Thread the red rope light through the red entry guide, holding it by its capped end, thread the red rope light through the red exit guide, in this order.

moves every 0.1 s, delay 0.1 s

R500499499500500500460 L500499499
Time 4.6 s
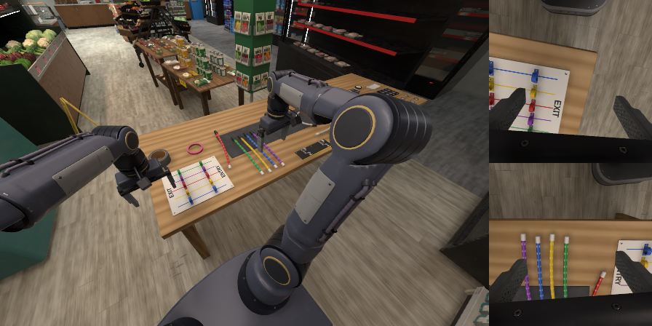C547 R527607372500600500419500442110e546535297 L425619322500600500419500441110e425538247

R497501500500500500460 L497499497
R493505503500501500460 L493500493
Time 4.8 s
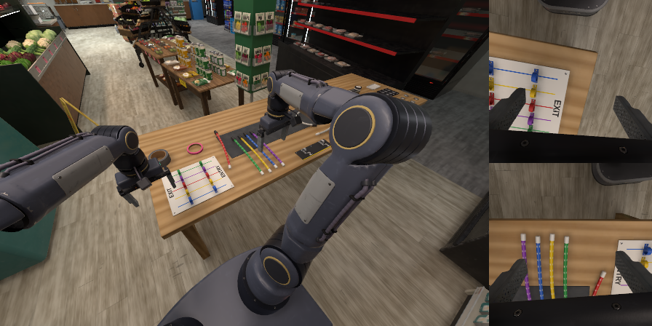C547 R527607372500600500419500442110e546535298 L425619322500600500419500441110e425538247

R484512509500502500500 L484500487
R475519516500504500500 L475500481
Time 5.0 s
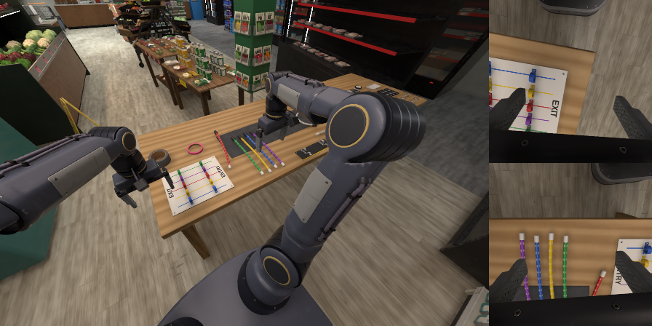C547 R525608373500600500418500442103e545535298 L424619321500600500419500442110e424538246

R466527523501506500460 L468499476
R461532527501508500460 L468499475
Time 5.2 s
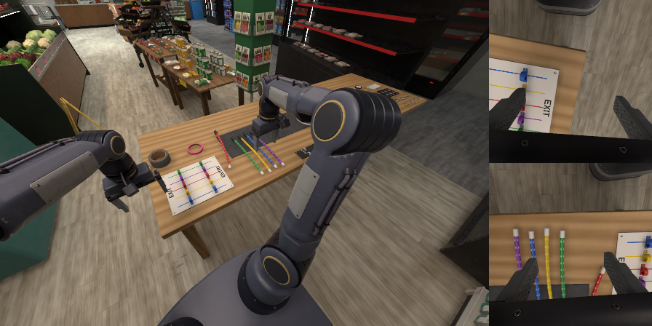C547 R517614379500600500416500446067e537536306 L416619316500600500419500441110e421537241

R457536529500510500469 L472499478
R455536530500511500500 L481500485
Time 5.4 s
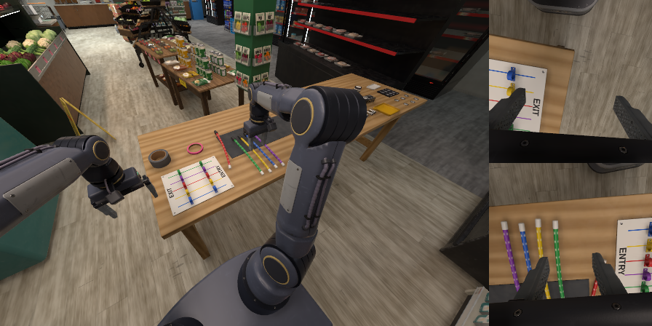C547 R509622385500600499412500452039e529539314 L410619311500600500419500441110e420537237

R455536531501511500500 L490500492
R457536530501511501500 L497499496
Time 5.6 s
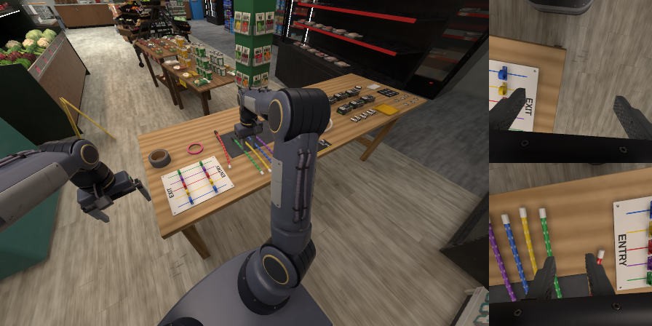C547 R500629392501600499409500459036e520543322 L408619310500600500419500442110e419536236

R457539529501511501500
R459542528501511500500
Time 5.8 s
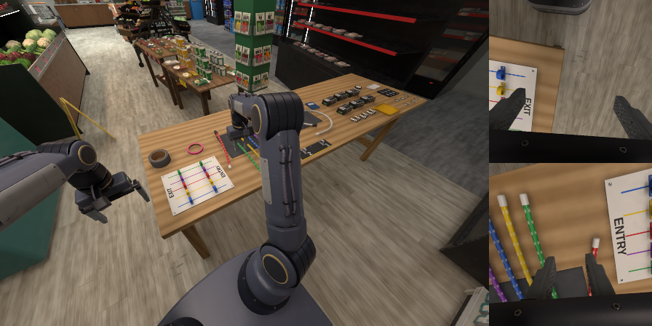C547 R491637398500600499406500466036e513550328 L408619309500600500419500441110e419536235

R464543524501509500500
R472540519501507501500
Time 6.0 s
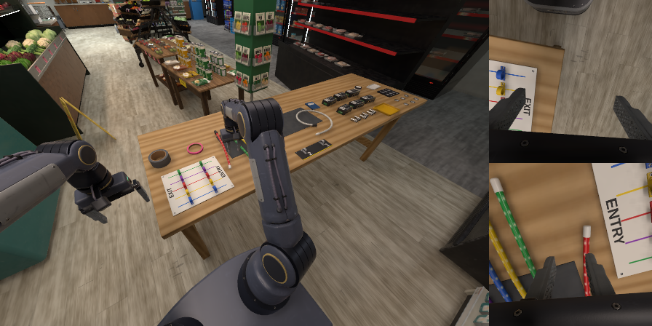C547 R483646403501600499404501472036e506557335 L408619309500600500419500441110e419536235

R481533513501505501500
R489521508
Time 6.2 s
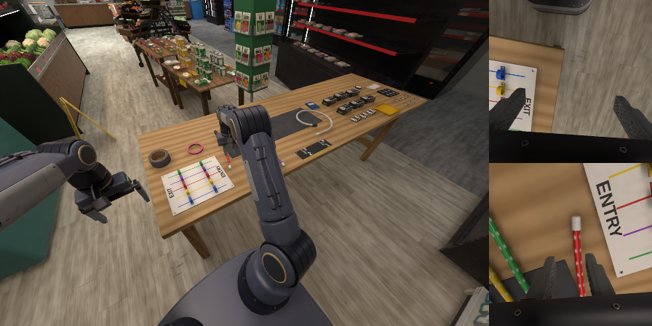C547 R479654406500600499403500476036e502563339 L408619309500600500419500441110e419536235

R495510504501501500500
hold
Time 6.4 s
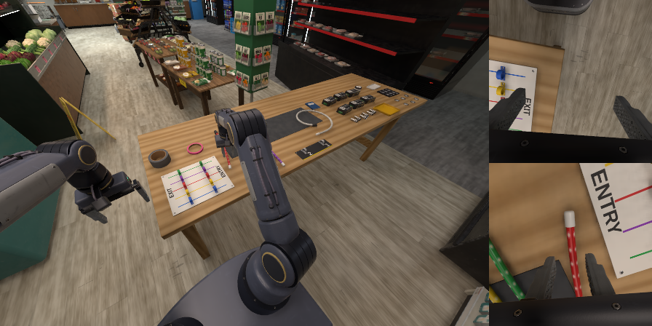C547 R478657407500600500403500477036e501565340 L408619309500600500419500441110e419536235

hold
R500499499
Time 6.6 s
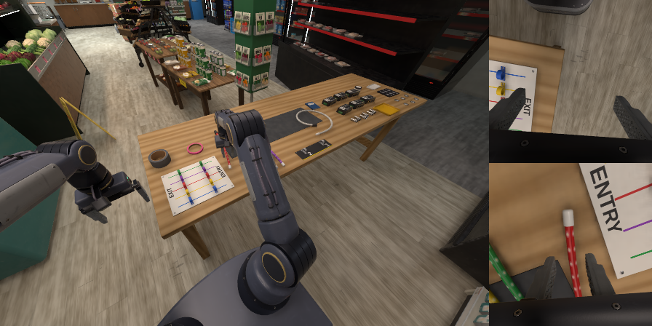C547 R478657407500600500403500477036e501565340 L408619309500600500419500441110e419536235

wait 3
R501498498 L500499498
hold
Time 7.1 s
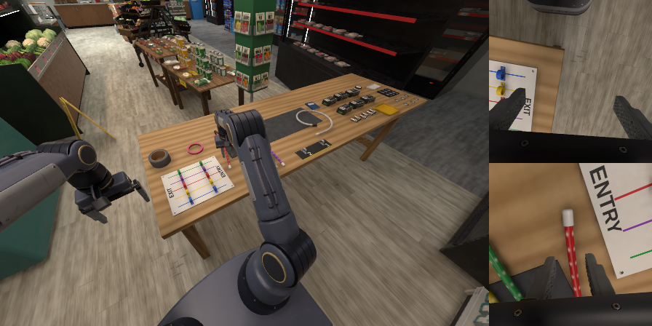C547 R478657407500600500403500477036e501565340 L408619309500600500419500441110e419536235

hold
hold
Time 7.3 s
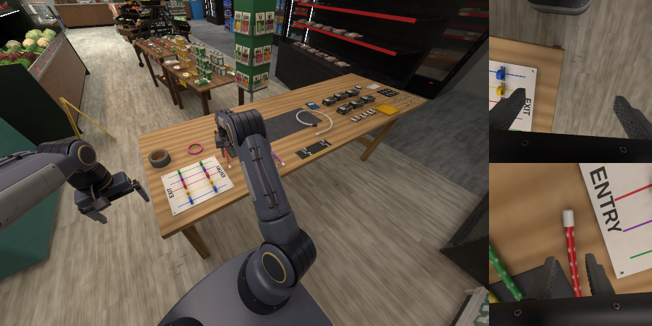C547 R478657407500600500403500477036e501565340 L408619309500600500419500441110e419536235

R500504499
R500510499
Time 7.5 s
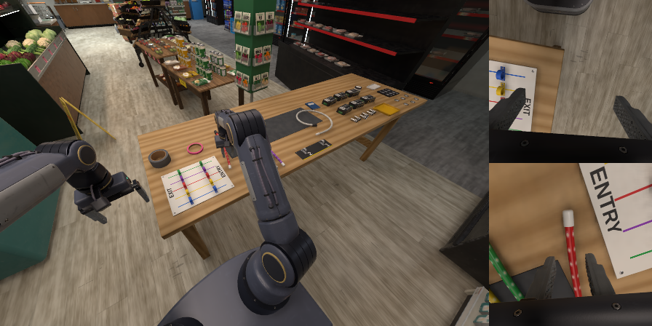C547 R478657407500600500403500477036e501565340 L408619309500600500419500441110e419536235

R500519499
R500524499
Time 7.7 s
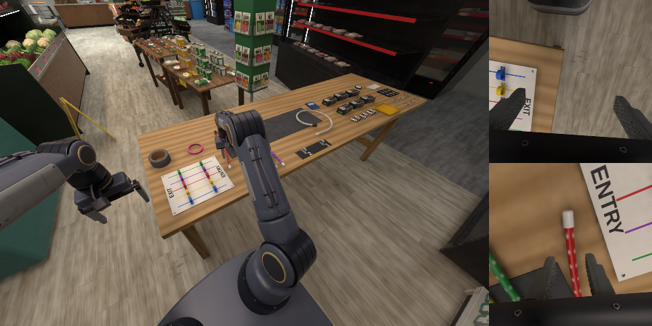C547 R478661407500600500403500477036e500567341 L408619309500600500419500441110e419536235

R500522499
R500515499
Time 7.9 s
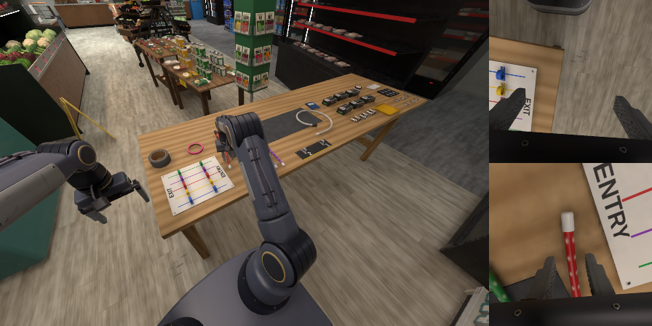C547 R478666407500600500403500477036e499569342 L408619309500600500419500441110e419536235

R500507499
hold
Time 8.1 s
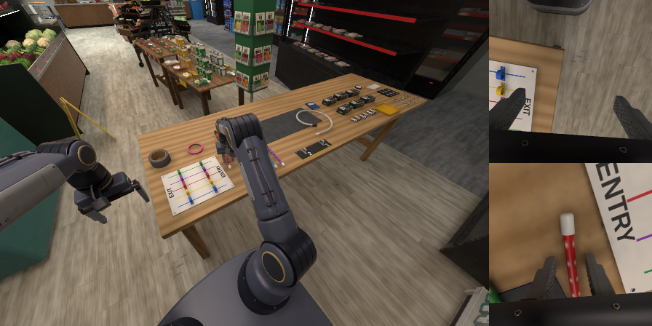C547 R478668407500600500403500477036e499570342 L408619309500600500419500441110e419536235

hold
R500498500500500500464
hold
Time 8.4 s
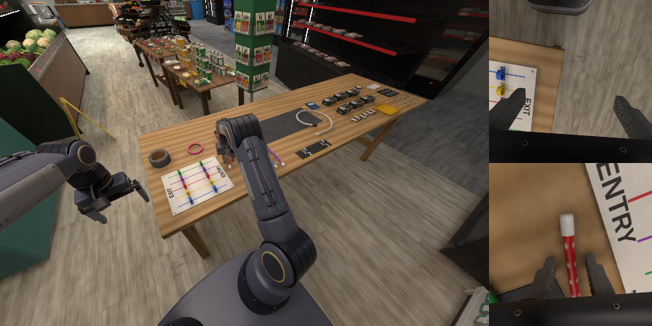C547 R478668407500600500403500477036e499570343 L408619309500600500419500441110e419536235

hold
hold
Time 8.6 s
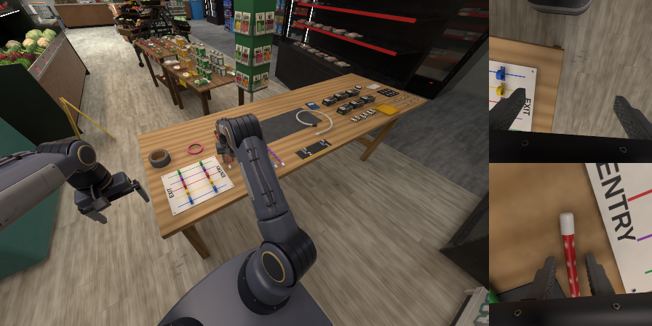C547 R477668407500600500403500477036e499570343 L408619309500600500419500441110e419536235

hold
hold
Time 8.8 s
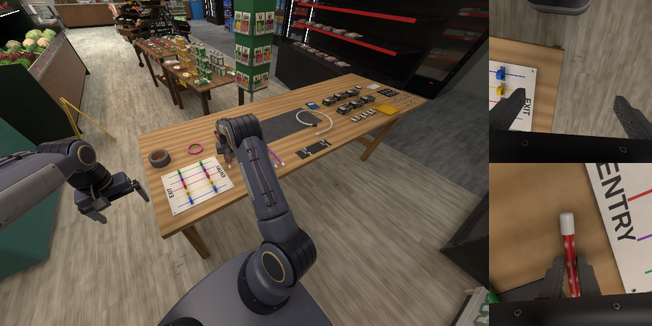C547 R477668407500600500403500477011e499570343 L408619309500600500419500441110e419536235

hold
hold
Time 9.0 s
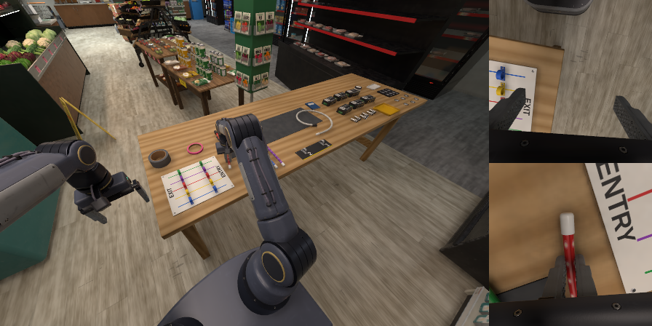C547 R477668407500600500403500477011e499570343 L408619309500600500419500441110e419536235

R500494498
R499488497500502500500
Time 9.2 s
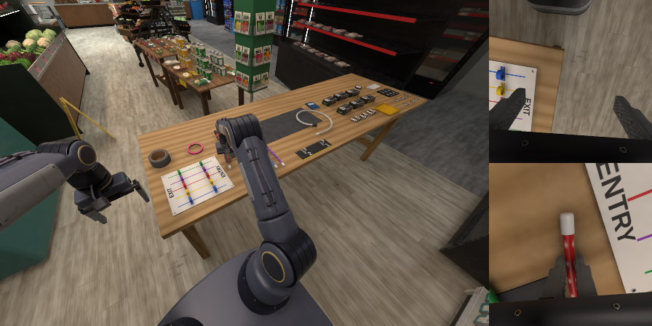C547 R477667407500600500403500477011e499570343 L408619309500600500419500441110e419536235

R497483494500509500500
R495483491500517500500
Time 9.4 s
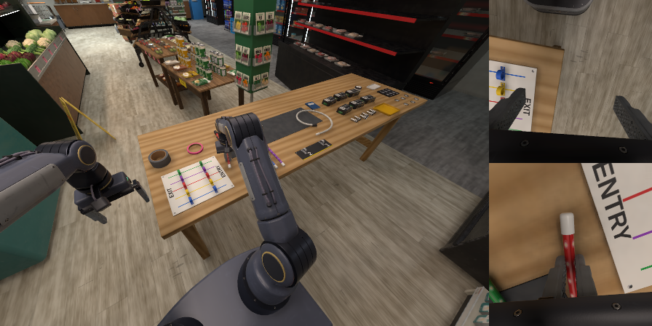C547 R477665407500600500402500479011e499569342 L408619309500600500419500441110e419536235

R493485489500524500500
R492490487500528500500
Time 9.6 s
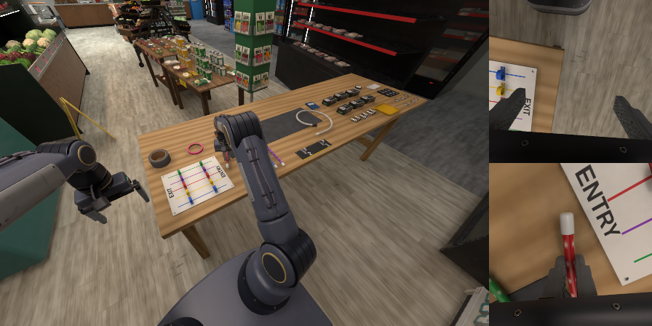C547 R476661404500600500400500498011e498566339 L408619309500600500419500441110e419536235

R490495485500530500500e484494487
R489498483500531500500
